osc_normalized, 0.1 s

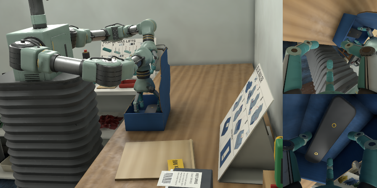R 472 4 54, 0 0 -100, -100 0 0, 96, tips 0 -56 147, 49 28 147, -48 28 146. L 450 270 172, 2 -50 -87, 76 -55 34, 62, tips 0 39 147, 34 -19 147, -33 -19 147. Base. Camera 759 -1398 583, -20 93 -30, 98 18 -9

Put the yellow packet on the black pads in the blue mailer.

[-0.002, -0.065, 0.104, 0.000, 0.000, 0.000, -0.43, 0.000, 0.000, 0.000, 0.000, 0.000, 0.000, 0.000, 0.000, 0.000, 0.000, 0.000, 0.000, 0.000, 0.000, 0.000, 0.13, 0.000, 0.000, 0.000, 0.000, 0.000, 0.000, 0.000, 0.000, 0.000, 0.000, 0.000, 0.000]
